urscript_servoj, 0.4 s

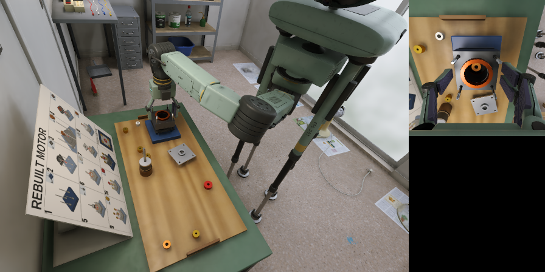R joints -13 105 83 109 73 91 15, 560 -315 102, 0 0 -100, -93 37 0, 89. Torso joints 571. Base. Camera 975 207 646, -58 -42 -69, -68 72 14
servoj([-0.2335, 1.8394, 1.4481, 1.9035, 1.2730, 1.5942, 0.2629])
rq_move(67)
set_torso([0.571])
set_base([0.000, 0.000, 0.0000])

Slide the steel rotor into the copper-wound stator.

servoj([-0.2863, 1.8946, 1.3593, 1.8081, 1.1991, 1.6878, 0.3657])
rq_move(177)
set_base([0.000, 0.000, -0.0001])
